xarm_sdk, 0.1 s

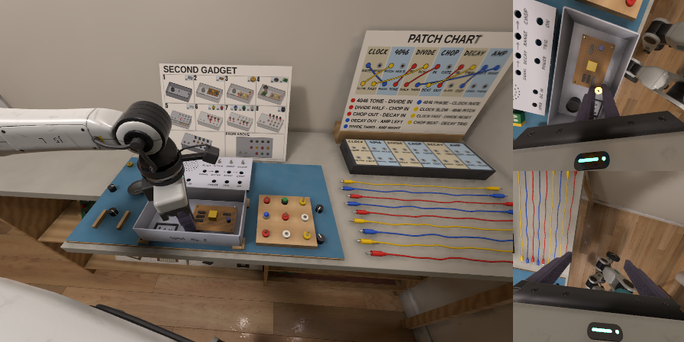R 300 -386 254, 0 0 -100, -94 -33 0, 128. L 334 250 45, 0 0 -100, -78 -62 0, 17. Base. Camera 148 24 458, 68 21 -70, 30 -95 0
right.set_servo_cartesian([300.4, -386.1, 254.5, -180.0, 0.1, -70.9])
right.set_gripper_position(850)
left.set_servo_cartesian([334.1, 250.3, 44.8, 179.9, -0.1, -51.3])
left.set_gripper_position(113)
base.move(0.0, 0.0, 0.0)

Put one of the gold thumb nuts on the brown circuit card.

right.set_servo_cartesian([300.3, -386.0, 254.1, -180.0, 0.1, -70.9])
left.set_servo_cartesian([334.2, 250.4, 44.9, 179.9, -0.1, -53.5])
left.set_gripper_position(0)
base.move(-0.1, 0.0, 0.0)
